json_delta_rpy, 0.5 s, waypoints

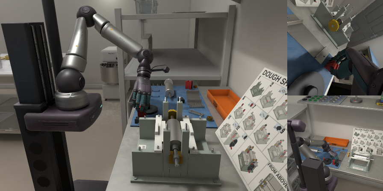R 366 31 62, -18 -3 -98, 15 -99 0, 21, tips 16 29 124, 21 65 125, 4 65 124, -13 62 122, -27 63 109. Base. Camera 450 -843 439, -9 94 -34, 100 8 -2

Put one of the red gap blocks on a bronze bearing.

{"arm": {"position": {"x": 49.8, "y": -143.0, "z": 128.4}, "rotation": {"roll": 0.2, "pitch": -0.4, "yaw": -1.9}, "grip": 0.06, "thumb": {"thumb_x": 0.0, "thumb_y": 12.1, "thumb_z": -3.1}, "index": {"index_x": -0.3, "index_y": -8.4, "index_z": -2.2}, "middle": {"middle_x": 0.1, "middle_y": -2.0, "middle_z": -0.7}, "ring": {"ring_x": 0.4, "ring_y": -2.2, "ring_z": -0.8}, "little": {"little_x": -0.1, "little_y": 0.3, "little_z": 0.0}}, "base": {"forward": -0.1, "left": -0.1, "turn_left": 0.0}}
